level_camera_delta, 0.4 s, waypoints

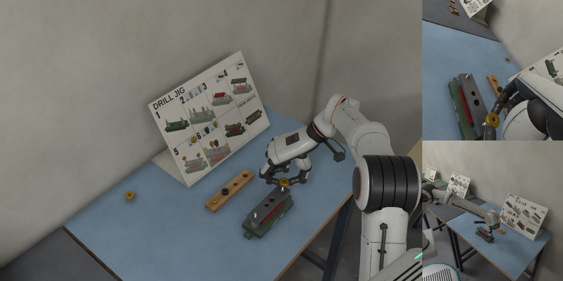R 178 997 899, 0 100 0, -100 0 4, 11, tips 25 43 154, 25 87 156, 9 64 90, -14 60 80, -31 60 72. Base. Camera 1082, -3 67 74, 100 4 0

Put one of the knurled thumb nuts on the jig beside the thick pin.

R499503500496499499489t502514495i502487494m500500500r500500500l501500500 B500500500
